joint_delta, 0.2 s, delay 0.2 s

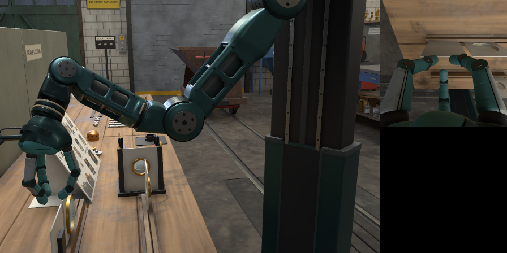R joints 35 34 87 34 -95 132, 524 -237 208, 1 0 -100, -92 -40 0, 26, tips 0 -21 152, 19 11 152, -19 11 152. Torso joints 786. Base. Camera 840 472 517, -69 -68 -23, -70 72 -1

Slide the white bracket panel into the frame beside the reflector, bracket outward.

R500471437498577450501t500500500i500500500m500500500 B500500500
